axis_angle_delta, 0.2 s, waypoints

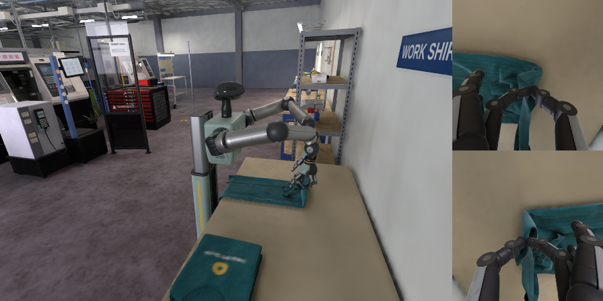R 539 -105 128, -5 0 -100, -100 1 5, 0, tips 0 -13 143, 23 78 145, 0 4 141, -23 78 145. L 544 112 125, -6 -1 -100, 100 0 -6, 0, tips 0 12 144, 23 -78 145, 0 -2 141, -23 -86 142. Base. Camera 488 -1354 822, -29 88 -36, 95 30 -3

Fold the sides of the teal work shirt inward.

right position: -1.7 0.0 0.3; rotation: -0.15 -0.99 0.01 0.5; thumb: 0.0 2.7 -1.5; index: 0.0 0.0 0.0; middle: 0.0 -3.0 -2.0; ring: 0.0 0.0 0.0
left position: -1.7 0.1 0.2; rotation: 0.28 -0.96 -0.04 0.4; thumb: 0.0 -2.8 -1.7; index: 0.0 0.0 -0.1; middle: 0.0 3.0 -2.1; ring: 0.0 0.0 0.0
base: 0.0 0.0 0.0
